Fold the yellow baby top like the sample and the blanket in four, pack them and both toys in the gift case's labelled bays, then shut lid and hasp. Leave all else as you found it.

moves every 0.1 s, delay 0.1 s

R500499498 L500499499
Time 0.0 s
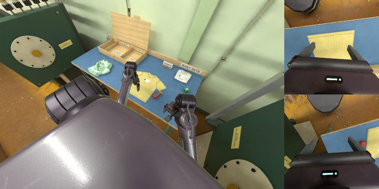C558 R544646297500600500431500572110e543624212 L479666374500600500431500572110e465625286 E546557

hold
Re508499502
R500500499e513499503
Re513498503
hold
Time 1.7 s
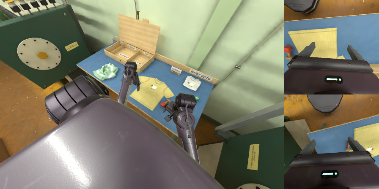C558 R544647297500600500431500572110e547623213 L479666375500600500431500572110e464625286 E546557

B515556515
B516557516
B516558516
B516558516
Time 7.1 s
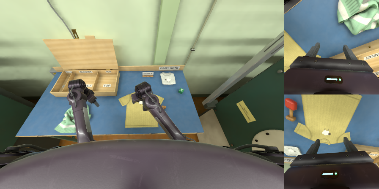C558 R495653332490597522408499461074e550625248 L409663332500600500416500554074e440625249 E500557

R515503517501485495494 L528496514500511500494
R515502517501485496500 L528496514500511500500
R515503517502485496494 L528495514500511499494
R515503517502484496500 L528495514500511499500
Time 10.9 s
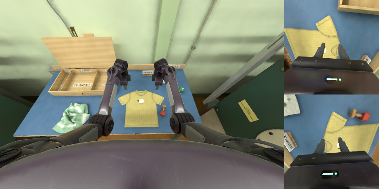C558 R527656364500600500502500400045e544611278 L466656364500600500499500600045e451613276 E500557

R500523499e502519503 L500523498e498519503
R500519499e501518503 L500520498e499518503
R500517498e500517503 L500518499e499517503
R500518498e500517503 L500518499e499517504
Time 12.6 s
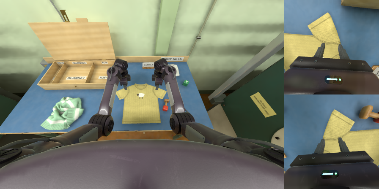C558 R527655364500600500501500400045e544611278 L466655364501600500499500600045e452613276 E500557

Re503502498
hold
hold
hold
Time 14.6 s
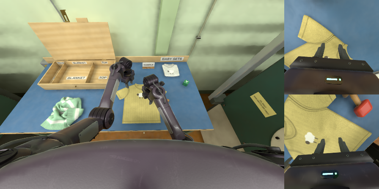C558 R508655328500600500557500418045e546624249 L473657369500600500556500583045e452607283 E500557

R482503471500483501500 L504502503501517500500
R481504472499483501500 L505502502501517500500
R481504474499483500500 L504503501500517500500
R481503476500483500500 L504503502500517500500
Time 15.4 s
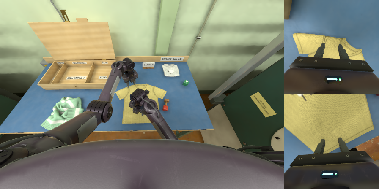C558 R491659308500600500591500458045e545625238 L476660372500600500590500544045e451601289 E500557

R484505484500485501500 L501504500500515500500
R485505486500486501500 L502504500500514500500
R486505488500487500500 L502503500500513500500
R487505490500487500500 L501503499500513500500
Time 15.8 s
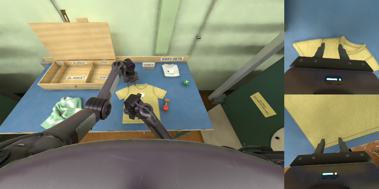C558 R485662301500600500598500478045e544625237 L476663372500600500597500523045e450599292 E500557

R487505492500488500500 L501503499501512500500
R489505492500489500500 L501504498500510500500
R490504493500490500500 L500503499500509500500
R491504494500492500500 L500502499500509500500
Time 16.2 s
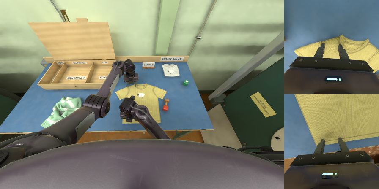C558 R479664298500600500600500496045e543625237 L477665372500600500600500507045e449597293 E500557

R494502497500494501500 L500501499500507500500
R498501498
hold
hold
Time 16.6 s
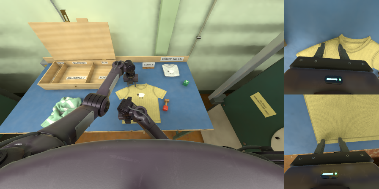C558 R478665298500600500600500501045e542625237 L477665373500600500600500500045e448596294 E500557

hold
hold
hold
R501499500
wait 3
R500501499 L501500498
R500504498 L501504498
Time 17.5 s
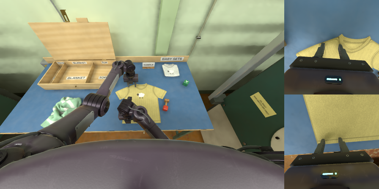C558 R478665298500600500600500501045e542625237 L477665372500600500600500501045e448596294 E500557

R500506498500500499500 L501507499
R500505498 L501507499
R500502498 L500505499
L500505498500499500500
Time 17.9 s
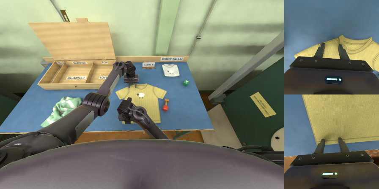C558 R478667298500600500600500501045e543625238 L477667373500600500600500501045e448596295 E500557

R501501499 L500504498
R501502500 L500503498500500500500
R501502500
R501502499
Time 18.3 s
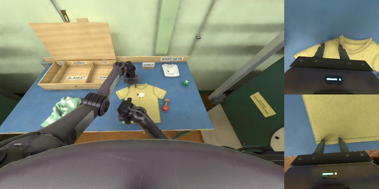C558 R477667298500600500600500501045e543625239 L477667373500600500600500501045e448596295 E500557

L500502498
hold
R501503499
hold
R501502499
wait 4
R501502499500500500493 L500502498500500500493
hold
hold
R501502499500500500504 L500503498500500500504
hold
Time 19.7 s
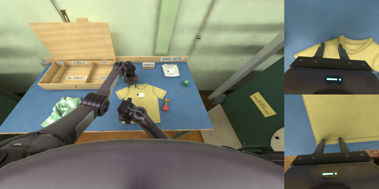C558 R477667298500600500600500501038e543625238 L477667373500600501600500501038e448596295 E500557

R501503499 L500502498
R501503499500500500493 L500502498500500500494
R501502499
hold
R501502499500500499504
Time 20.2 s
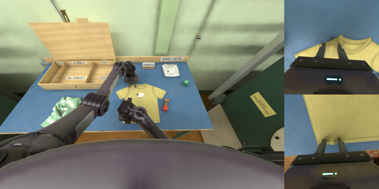C558 R477667298500600500600500501039e543625238 L477667373500600501600500501036e448596295 E500557

hold
R501502499500500500500 L500503498
hold
R501502499500500500497
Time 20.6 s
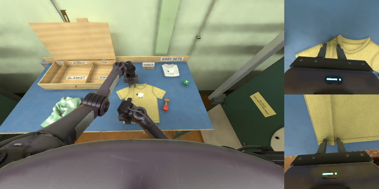C558 R478667298500600500600500501033e543625238 L477667373500600501600500501033e448596295 E500557

hold
L500502498
R501503499500500500496
R501502499
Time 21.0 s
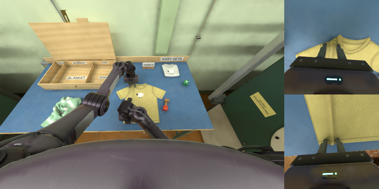C558 R477667298500600500600500501029e543625238 L477667373500600501600500501033e448596295 E500557

R501502499500500500503
hold
L500503498
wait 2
L500502498
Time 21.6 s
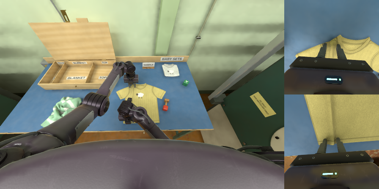C558 R478667298500600500600500501032e543625238 L477667373500600501600500501033e448596295 E500557

hold
hold
L500503498
hold
L500502498
hold
hold
hold
hold
hold
hold
hold
hold
L500501498
hold
L500502498
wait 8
L500503498
L500502498
hold
hold
hold
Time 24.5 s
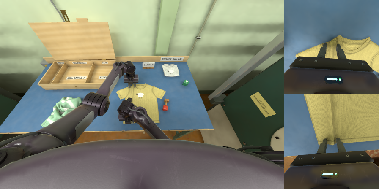C558 R478667298500600500600500501032e543625238 L477667373500600501600500501033e448596295 E500557

hold
hold
hold
R501502499500500499494 L500502498500500500493
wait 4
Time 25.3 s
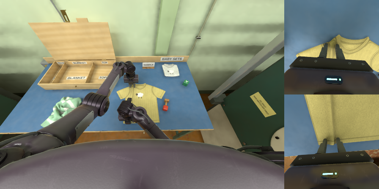C558 R478667298500600500600500501026e543625238 L477667373501600501600499501026e448596295 E500557

hold
hold
hold
hold
R501503499
hold
hold
R501502499
hold
hold
hold
R501503499
hold
hold
R501502499
hold
hold
hold
R501503499 L500501498
hold
R501502499 L500502498
hold
hold
hold
hold
R501503499
hold
hold
R501502499
L500503498
hold
L500502498
R501503499
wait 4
R501502499
hold
hold
hold
R501503499
L500501498
L500502498
hold
R501502499500500500493 L500502498500500500493
hold
hold
hold
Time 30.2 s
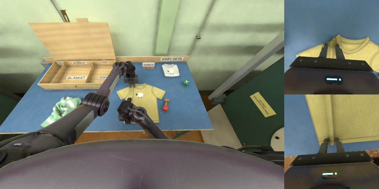C558 R478667298500600500600500501020e543625238 L477667373501600501600499501019e448596295 E500557

R501503499
hold
R501503499500500500493 L500502498500500500494
hold
R501502499
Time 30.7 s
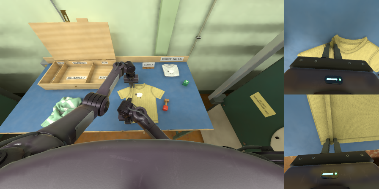C558 R477667298500600500600500501013e543625238 L477667373501600501600499501013e448596295 E500557

L500503498
R501502499500500500495 L500503498500500500495
L500502497
hold
L500502498
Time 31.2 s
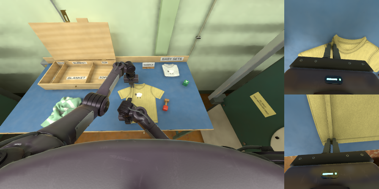C558 R478667298500600500600500501007e543625238 L477667373501600501600499501007e448596294 E500557

L500502498499500500495
hold
R501503499
hold
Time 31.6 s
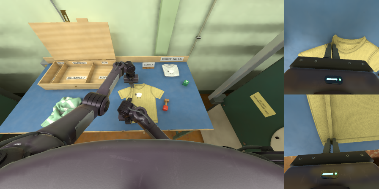C558 R478667298500600500600500501007e543625238 L477667373501600500600499501004e448595295 E500557

R501502499
hold
hold
hold
hold
hold
hold
hold
hold
hold
hold
hold
hold
hold
hold
hold
L500501498
hold
L500502498
hold
hold
hold
hold
hold
hold
hold
hold
hold
hold
L500503498
hold
L500502498
R501503499
hold
hold
R501502499
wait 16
R501497499 L499496498501500501500
R501491499501499501500 L499490498502500501500
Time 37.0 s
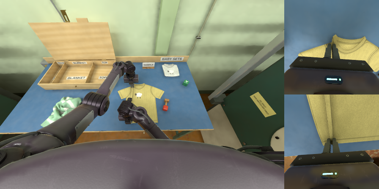C558 R478667298500600500600500501007e543625238 L477667373501600500600499501004e448596294 E500557

R500487499502499502495 L499486498
R500486499502500502500 L498485498501500500500
R500486499 L499484498502500500500
R500486500501500501500 L499485499
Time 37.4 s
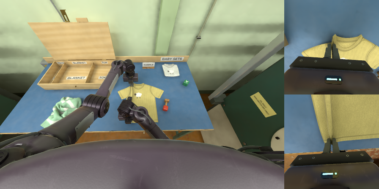C558 R478662297498600503600502501006e543625236 L476662373500600503600500501004e448598292 E500557

R500486500502500502500 L499486499501500501500
R500487500 L498487499502500501500
R501493499 L499492498
L500497498
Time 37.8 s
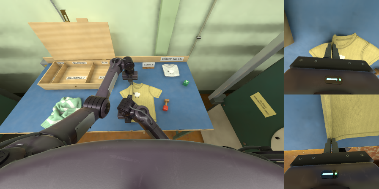C558 R477656298496600504600504501004e542625235 L475656373499600506600500501004e449599292 E500557

hold
hold
hold
hold
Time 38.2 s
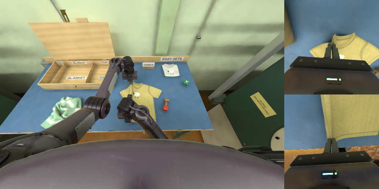C558 R478656298496600504600504501004e542625235 L475656373499600505600501501004e449599292 E500557

Le497494505
Le494487510
Le492483513
Le492482514
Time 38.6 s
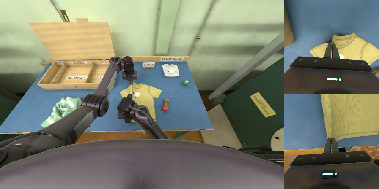C558 R478657298496600504600504501004e542625236 L475656373499600506600501501004e447595295 E500557

Le493481513
Le494481512
Le495482511
Le496483510
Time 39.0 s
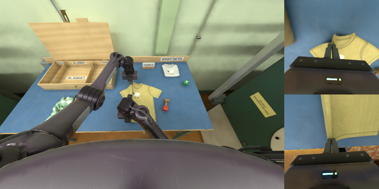C558 R478656298496600504600504501004e542625235 L475656373499600506600501501004e444588299 E500557

Le498483509
Le499483508
Le500485507
Le500485507
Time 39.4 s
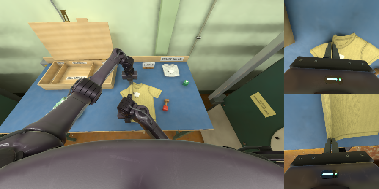C558 R478657298496600504600504501004e542625235 L475656373499600505600501501004e442582303 E500557

R501499499 Le501484507
Le502485506
Le503487505
Le502487504
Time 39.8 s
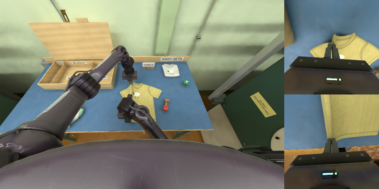C558 R478656298496600504600504501004e542625235 L475656373499600505600501501004e441576305 E500557

Le504486505
hold
Le504489503
L501499498e504486504
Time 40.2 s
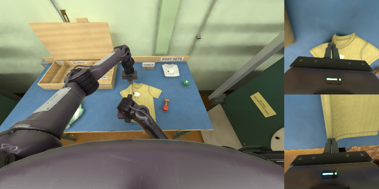C558 R478656298496600504600504501004e542625235 L476656373499600505600500501004e441571306 E500557

Le504486504
Le504488503
R500499499 Le504487502
Le505487502
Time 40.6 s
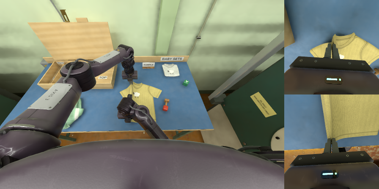C558 R478656298496600504600504501004e542625235 L475656373499600505600501501004e441565308 E500557

Le505487502
Le505488501
Re504501503
Re509501507
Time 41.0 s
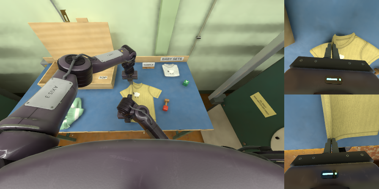C558 R477656298496600504600504501004e543625236 L475656373499600505600500501004e442560309 E500557

Re511501509 L500499498
Re510501509
Re509501510
Re508500511
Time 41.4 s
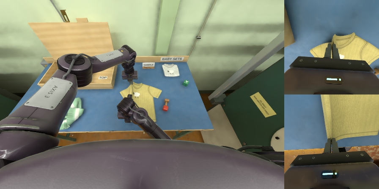C558 R477656297496600504600504501004e548626240 L475656373499600505600500501004e441560309 E500557

Re508499512
Re507499512
R500495500501500501500e505499511 L497495498501500500500
R498485501503500503500e502499509 L490484499502500500500
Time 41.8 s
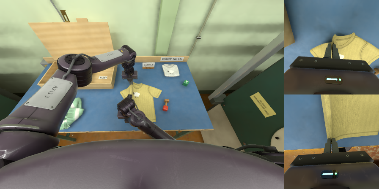C558 R477656298495600505600505501004e551625245 L475655373499600506600501501004e440560308 E500557

R496477502504500503500 L485475500503500500500
R496475502504501503500 L483473500504500500500e476481499
R496475502504501503500 L483474500504500500500
R497475503504501504500 L484474500504500500500
